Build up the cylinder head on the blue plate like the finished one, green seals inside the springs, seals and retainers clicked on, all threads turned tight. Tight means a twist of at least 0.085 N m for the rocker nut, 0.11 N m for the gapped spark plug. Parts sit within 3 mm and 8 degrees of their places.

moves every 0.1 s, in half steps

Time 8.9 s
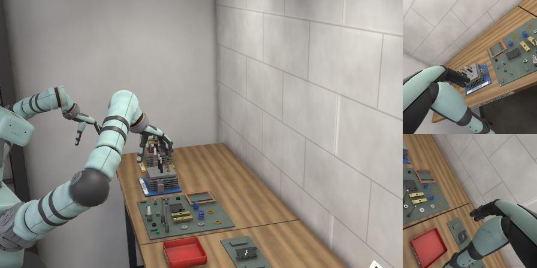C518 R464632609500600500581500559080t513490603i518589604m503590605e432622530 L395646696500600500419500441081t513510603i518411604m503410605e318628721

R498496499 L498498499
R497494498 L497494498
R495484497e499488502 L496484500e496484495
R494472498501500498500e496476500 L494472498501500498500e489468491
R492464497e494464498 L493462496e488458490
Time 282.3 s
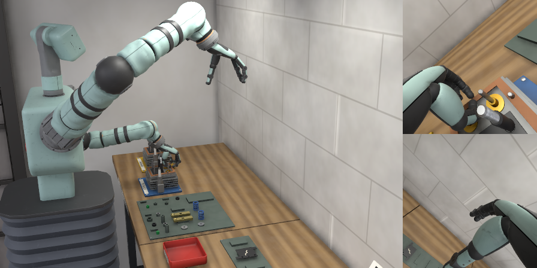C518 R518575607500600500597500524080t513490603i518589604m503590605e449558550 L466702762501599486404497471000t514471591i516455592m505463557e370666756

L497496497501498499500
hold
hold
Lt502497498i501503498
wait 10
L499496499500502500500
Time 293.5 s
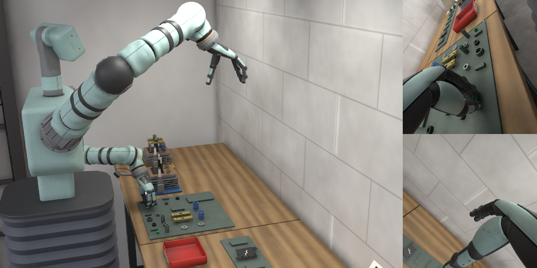C518 R518575607500600500597500524080t513490603i518589604m503590605e449558550 L444717702500600500429500571002t512468605i521454606m506452605e361673745

Lt502492498
hold
Lm499505498
L499492499
L497482500t503491497i498505498
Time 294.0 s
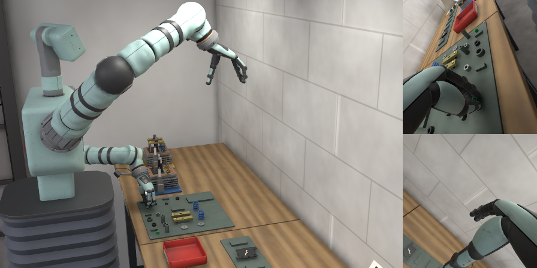C518 R518575607500600500597500524080t513490603i518589604m503590605e449558550 L444716701500600500429500571002t512468605i521454606m505453605e361673745

L498466507
L502446517500504500500e513484529
L507432537500508500500i499506498e521470546
L513426557500514500500e526452563
L516430573500518500500t501490497e526442569
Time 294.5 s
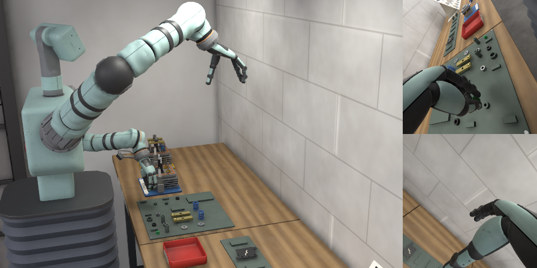C518 R518575607500600500597500524080t513490603i518589604m503590605e449558550 L447700711500600500435500576002t513468605i521453606m505454605e366666755

L516438581499518501500e522440561
L516444587499520501500e520440553
L517448588500520500500e520444544
L519454590500520500500
L519460592500522500500
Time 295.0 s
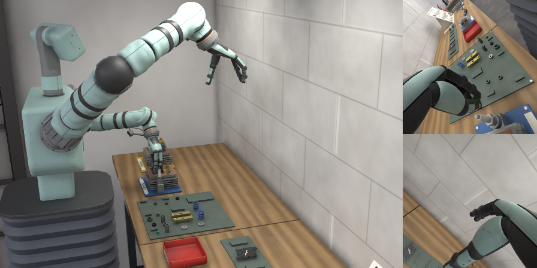C518 R518575607500600500597500524080t513490603i518589604m503590605e449558550 L452686736500600500451500587001t513468605i521453606m505454605e371650769

L520466594500522500500
L521474595500522500500
L520486594501522499500
L519500592503522500500
L515516574501518501500
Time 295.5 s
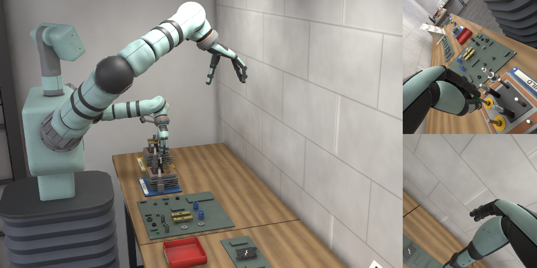C518 R518575607500600500597500524080t513490603i518589604m503590605e449558550 L458683762500600499470501596001t513468605i521453606m505454605e381641774

L507532543501510501500
L501532518503504500500t501491497i497507498
L498516504
L497504497
hold
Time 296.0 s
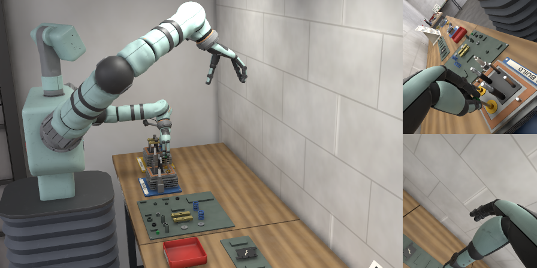C518 R518575607500600500597500524080t513490603i518589604m503590605e449558550 L459688767500600500474500596002t513468605i520453606m505454605e385643773

hold
hold
L499500499
L499504499
L499504496
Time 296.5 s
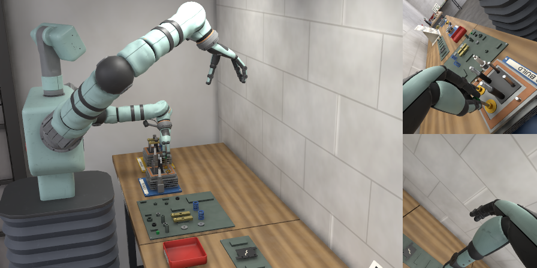C518 R518575607500600500597500524080t513490603i518589604m503590605e449558550 L459689767500600500474500596002t513468605i520453606m505454605e385643773

L500502494
L500502497
L499502499e503510494
hold
hold
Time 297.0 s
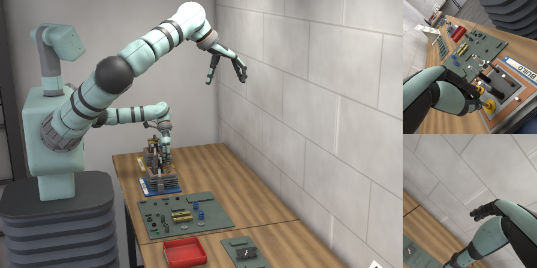C518 R518575607500600500597500524080t513490603i518589604m503590605e449558550 L459691766500600500473500596002t513468605i520453606m505454605e386645772

hold
L497510500
L497524500t500491497i499507497
L499530499
L499526499
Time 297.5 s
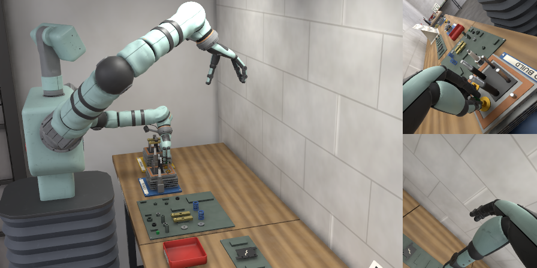C518 R518575607500600500597500524080t513490603i518589604m503590605e449558550 L459696766500600500473500596002t512468605i520454606m505454605e386647770

L499514499
hold
hold
hold
Lt501495499i499503499m500502499
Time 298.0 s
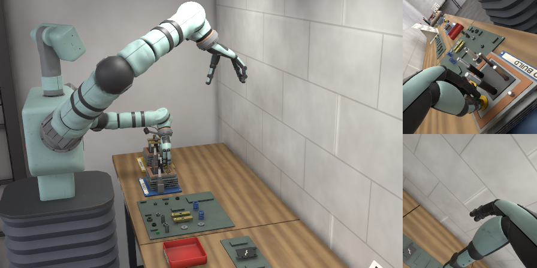C518 R518575607500600500597500524080t513490603i518589604m503590605e449558550 L459697766500600500474500596002t512468605i520454605m505454605e387648770

L499498499t501500500i500500501m500501500
Lt500501500i500499500m500499500
Lt500501500i500499500m500498500
Lt500502500i500498499m500497500
Lt500503500i500497500m500497500
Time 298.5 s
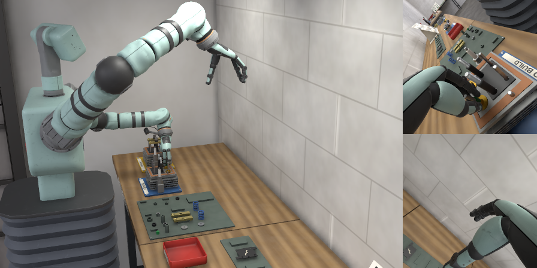C518 R518575607500600500597500524080t513490603i518589604m503590605e449558550 L459698766500600500473500596007t512471605i521452606m505451605e387648770

Lt500506499i500492499m500493500
Lt500505499i499494499m500495500
Li499496500
Lt500501500
L497492497m501500500
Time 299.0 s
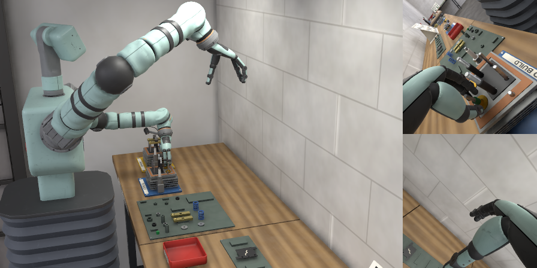C518 R518575607500600500597500524080t513490603i518589604m503590605e449558550 L459697766500600500473500596018t512476604i520445606m505446605e387648770

L499482499
L500482497t501494500i500506500m500505500
L500490497500502500500m500505500
Li500507500m500505500
L499496499t500495500i500507500m500505500
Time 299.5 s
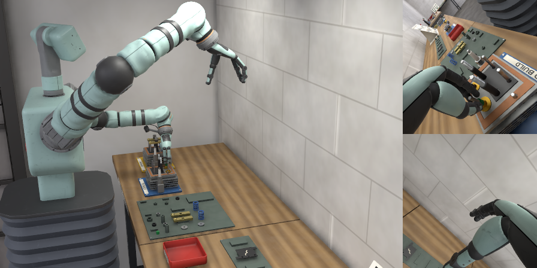C518 R518575607500600500597500524080t513490603i518589604m503590605e449558550 L459695766500600500474500597007t513470605i520452606m505451605e387647770

Lt500496500i500507500m500505500
Lt500496500i500506499m500505500
Li500503499
L499500499t500496499i499504499m500501499
L499504499t500494497i499504498m500501498
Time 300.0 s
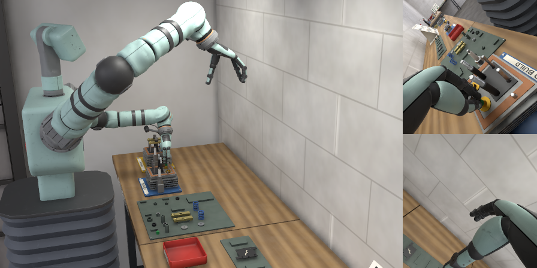C518 R518575607500600500597500524080t513490603i518589604m503590605e449558550 L459696766500600500474500597000t513467605i520457606m505456605e387647770

L499512501t500494498m500502499
L497518503t501493498i499505499
L497524506t501492498m500502500
L497526508t501491497i499505498
L497526508t502490497m500502501
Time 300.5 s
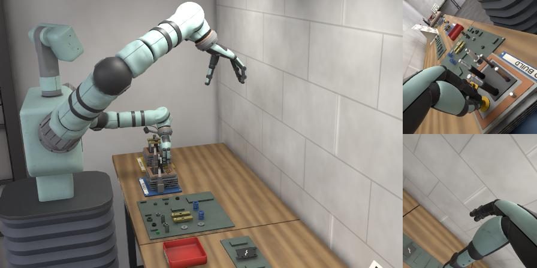C518 R517575605500600500597500524080t513490603i518589604m503590605e449558550 L459696766501600500474500597000t512467604i520461604m505458602e387648770

Lt502489496m500502500
Lt502488496i498503499
hold
L499512501t502494498i498502499m500499502
L500496494i499502499
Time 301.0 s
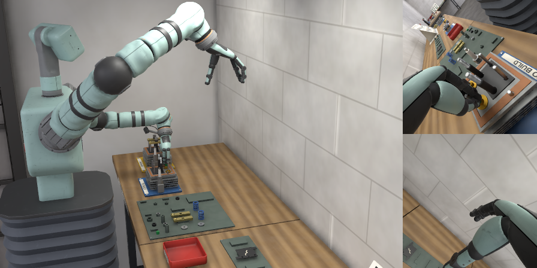C518 R518575607500600500597500524080t513490603i518589604m503590605e449558550 L459697767500600500474500597000t512465604i520460605m505460602e387648770

L502476493t501497499i499501500m500498503
L502452496t501503500i500494501m500492502
L500448494t500509501i501488501m500487502
L499468493t500512501i500487500m500487501
Li500489499
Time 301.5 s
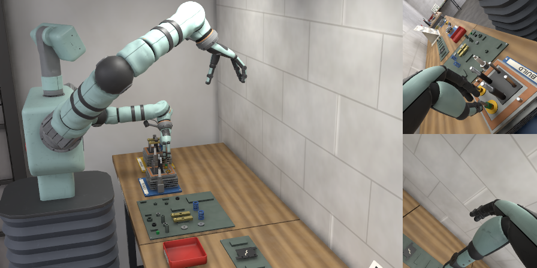C518 R518575607500600500597500524080t513490603i518589604m503590605e449558550 L459689766500600500474500597014t513474605i520448606m505447605e386644772

Lt500505500i500493499
hold
hold
hold
L494498500
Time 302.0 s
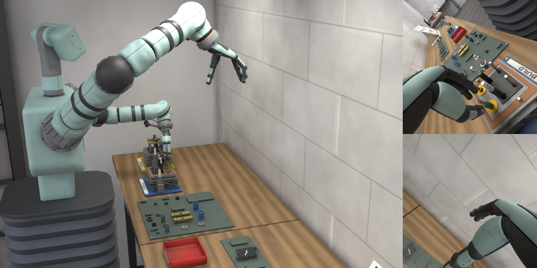C518 R518575607500600500597500524080t513490603i518589604m503590605e449558550 L459689766500600500474500597020t513477604i520444605m505444605e386644772

hold
hold
hold
hold
L499490499
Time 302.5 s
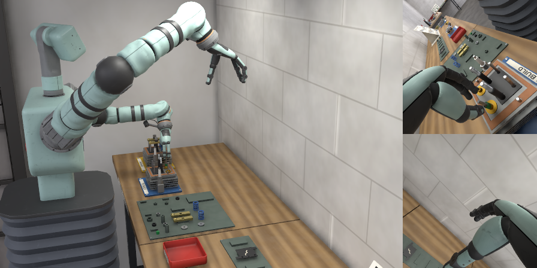C518 R518575607500600500597500524080t513490603i518589604m503590605e449558550 L459689766500600500474500597020t513477604i520444605m505444605e386644772

L499480496t500501500m500499500
L498468480500504500500
L497462459500508500500
L498472431500514500500t500501500
L498488408500520500500
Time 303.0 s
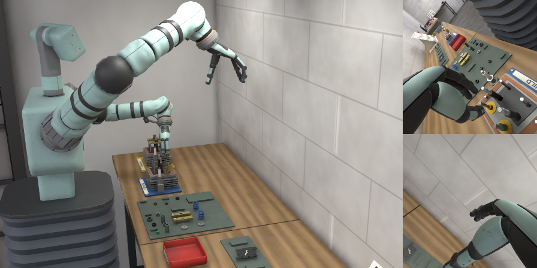C518 R518575607500600500597500524080t513490603i518589604m503590605e449558550 L459683755500600501482499598021t513478604i520444605m505443605e386642773

L499500400499522499500
L499506397499522499500e522530479
L499512397499522501500e528534474
L497516398499522501500
L497518398499522499500
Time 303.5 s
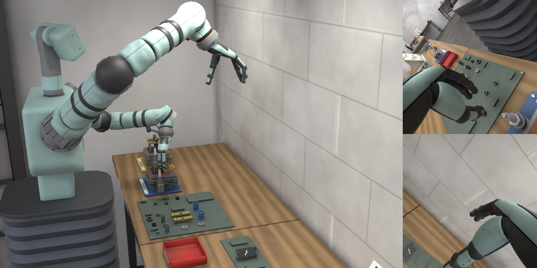C518 R518575607500600500597500524080t513490603i518589604m503590605e449558550 L459686727500600501503499600022t513478604i520444605m505443605e392649768

L499520400499520499500
L497522401499520501500
L497522401499522501500e542536455
L497524401499522499500e541538447
L497524401499520499500e540532446
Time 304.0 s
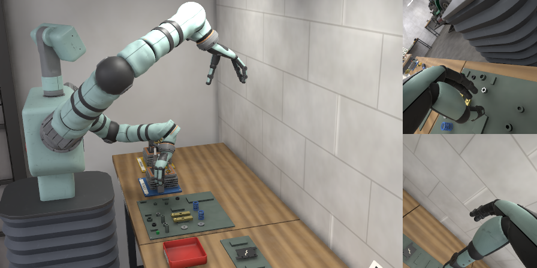C518 R518575607500600500597500524080t513490603i518589604m503590605e449558550 L459693699500600500524500597022t513478604i520444605m505443605e403658757

L497524401500520500500e541528442
L497526404500520500500e541526436
L497528404499520499500e539524433
L497528404499522499500e537522429
L497528404499520499500e535520423
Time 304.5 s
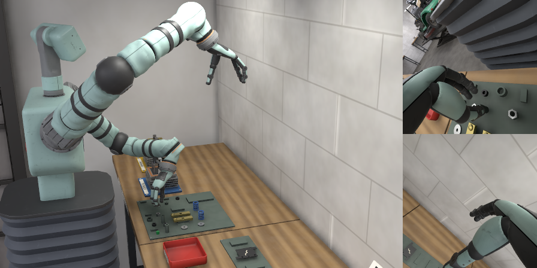C518 R518575607500600500597500524080t513490603i518589604m503590605e449558550 L459702672499600500543500590022t513478604i520444605m505443605e414665739

L498528405499520499500e532516420
L497530409499520499500
L497528418499518499500
L496522440499512499500
L495516463500508497500
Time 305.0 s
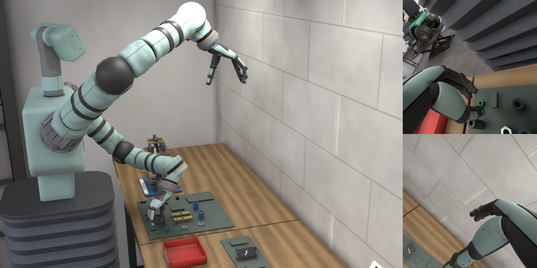C518 R518575606500600500597500524080t513490603i518589604m503590605e449558550 L459710651500600500557500582022t513478604i520444605m505443605e422667719

L498506483
L497500497500500500500
hold
hold
L499508501
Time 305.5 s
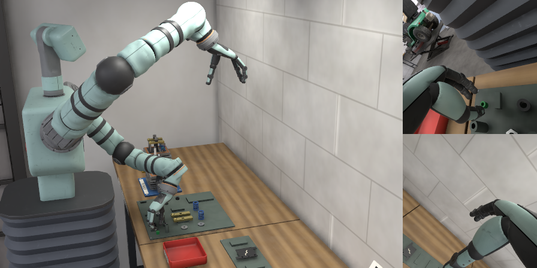C518 R518575607500600500597500524080t513490603i518589604m503590605e449558550 L458711649500600500557500582022t513478604i520444605m505443605e422667716

L500520503
L499524501
L499522501
hold
L497502503
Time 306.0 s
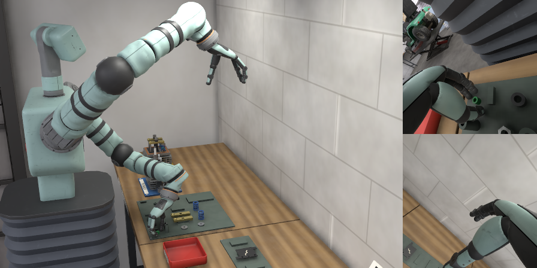C518 R518575607500600500597500524080t513490603i518589604m503590605e449558550 L459716649500600500557500582022t513478604i520444605m505443605e421668715

hold
Lt500495500i500505500m500505500
hold
Lm500505500
Lt500496500i500505500m500505500
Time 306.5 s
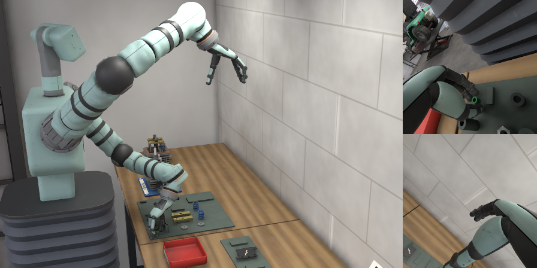C518 R518575607500600500597500524080t513490603i518589604m503590605e449558550 L459717649500600500557500582012t513474604i520449605m505448605e421668715

Lt500496500i500505500m500505500
Lt500496500i500505500m500505500
Lt500495500i499505500m500505500
Lt500499500i499505500m500505500
Lt500498499i499501499m500501499
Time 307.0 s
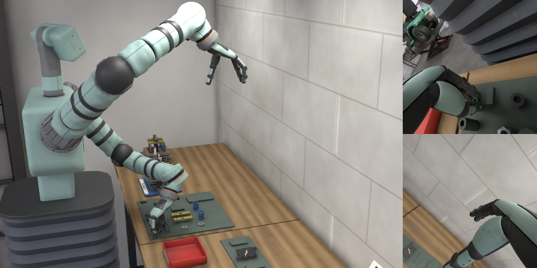C518 R518575607500600500597500524080t513490603i518589604m503590605e449558550 L459716649500600500557500582004t513471605i520454606m505454606e421668715

Lt500493497i499502498m500502498
Lt501489497i499502499m500502498
Lt501491497i499503499
L497496500i499504499
Lm500504498
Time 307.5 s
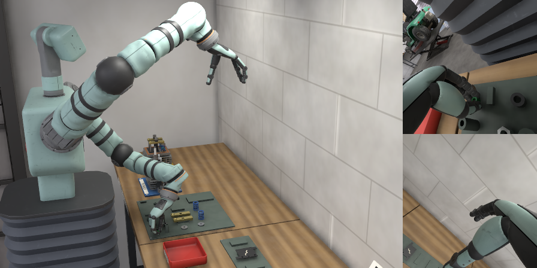C518 R518575607500600500597500524080t513490603i518589604m503590605e449558550 L459717649500600500557500582003t513469604i520453606m505454605e421668715

hold
hold
L499488501
L498478507
L498472527499494499500
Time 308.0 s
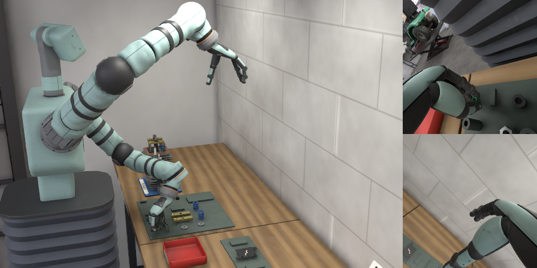C518 R518575607500600500597500524080t513490603i518589604m503590605e449558550 L459714650500600500557500582003t513469604i520453606m506454605e421668716

L499468551499488499500
L501466576500482500500e477498563
L501466598500478500500e468496574
L501468606499476501500e467490581
L501470606500474503500e465486580
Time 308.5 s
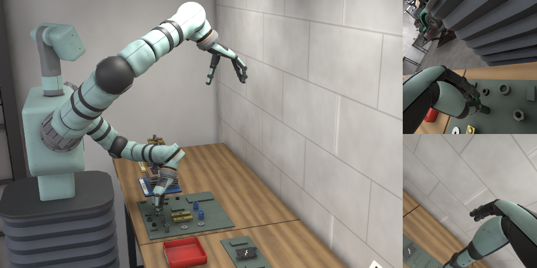C518 R518575607500600500597500524080t513490603i518589604m503590605e449558550 L459705674500600499539500592003t513469604i520453606m506454605e414667735

L501470606501474501500e463482574
L501470606500476500500e460478568
L501472606500476500500e459476564
L501474606501476501500e460474560
L501474606501476501500e462472553
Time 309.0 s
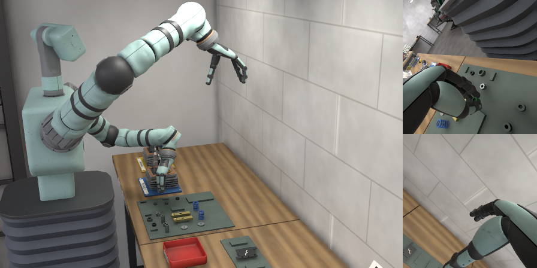C518 R518575607500600500597500524080t513490603i518589604m503590605e449558550 L460698703500600500516500599003t513469604i520453606m506454605e402661754

L501472606500474500500
L503474605500474500500
L503476605501476501500
L501476606503476500500
L501476606501476499500e471474527
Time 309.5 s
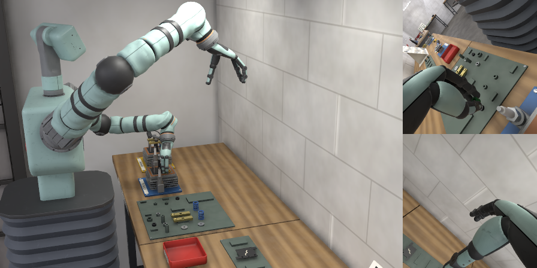C518 R518575607500600500597500524080t513490603i518589604m503590605e449558550 L461691733500600500492500600003t513469604i520453606m506454605e392652766

L501478603500476500500
L501480598500476500500
L500486582501480501500
L498494559503486500500t500494498
L501498530501492499500
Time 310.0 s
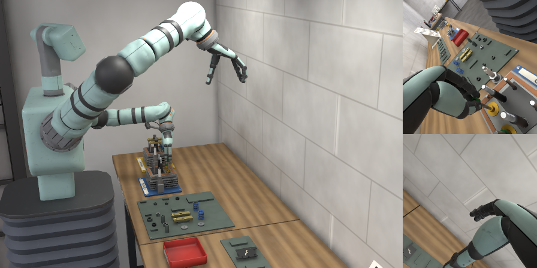C518 R518575607500600500597500524080t513490603i518589604m503590605e449558550 L462688755500600500474500597003t513469604i520454606m506454605e387646771

hold
L499498499
hold
hold
hold
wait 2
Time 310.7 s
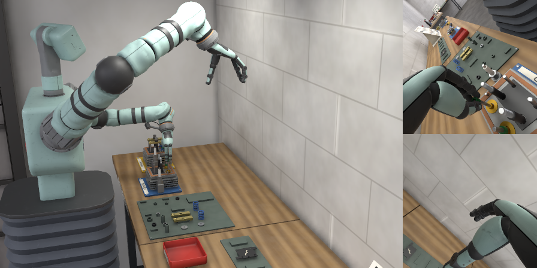C518 R518575607500600500597500524080t513490603i518589604m503590605e449558550 L462688756500600500474500597003t513470604i520454606m506454605e387646771

L499496496
hold
hold
hold
L496500498
L496504498
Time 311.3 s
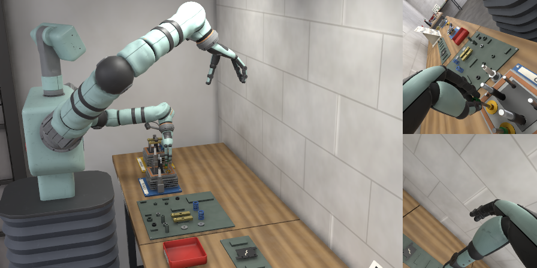C518 R518575607500600500597500524080t513490603i518589604m503590605e449558550 L462689755500600500474500597003t513470604i520454606m506454605e387646771

L497504497
L500502497
L500502497
L499502499
hold
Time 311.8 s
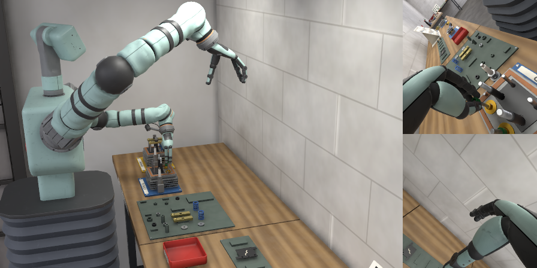C518 R518575607500600500597500524080t513490603i518589604m503590605e449558550 L462690755500600500474500597003t513470604i520454606m506454605e387647770

hold
hold
L497510500
L497524500
L497530500
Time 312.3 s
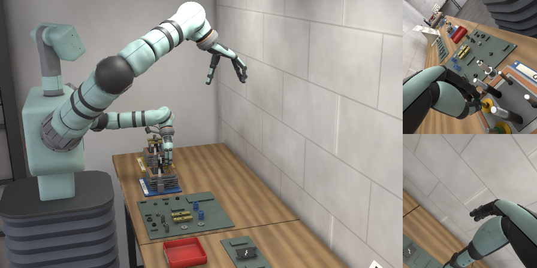C518 R518575607500600500597500524080t513490603i518589604m503590605e449558550 L462694755500600500474500597003t512470604i520454606m506454605e387648769

L496528498
L496516498
L497504500
Lt501495499i500503499
Lt501496499i500502499m499503499
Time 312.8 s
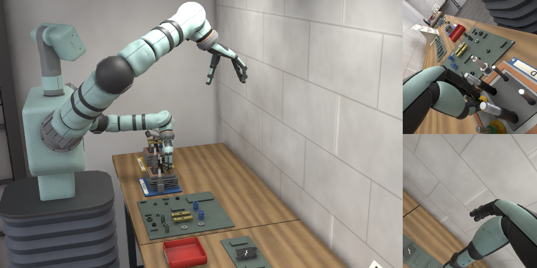C518 R518575607500600500597500524080t513490603i518589604m503590605e449558550 L462698755500600500474500597003t512470604i520454605m506454605e387650768

Lt501497499m499502499
Lt500499500i500501500m500501500
Lt500501500i500499500m501499500
Li499499500m501499500
Lt500502500i499498500m500498500
